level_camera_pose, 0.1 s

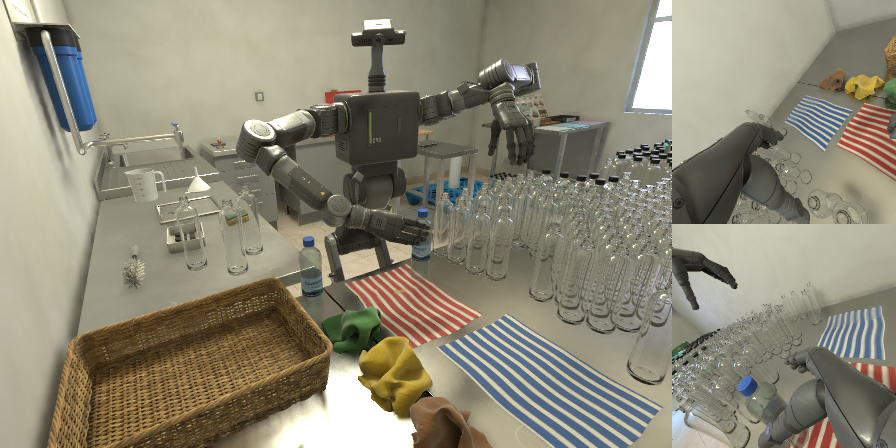R 193 399 952, 68 41 61, 67 0 -74, 96, tips 15 -12 123, 21 106 124, 4 106 125, -13 107 122, -28 104 102. L 434 211 947, 0 100 0, -12 0 99, 96, tips 15 12 123, 21 -106 124, 4 -106 125, -13 -107 122, -28 -104 102. Base. Camera 604, -2 38 93, 100 4 0
R548600488568541561567500426096t500500500i500500500m500500500r500500500l500500500 L609553487500600500488500599096t500500500i500500500m500500500r500500500l500500500 B500500500

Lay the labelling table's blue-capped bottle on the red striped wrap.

R551610491568541561567500425096
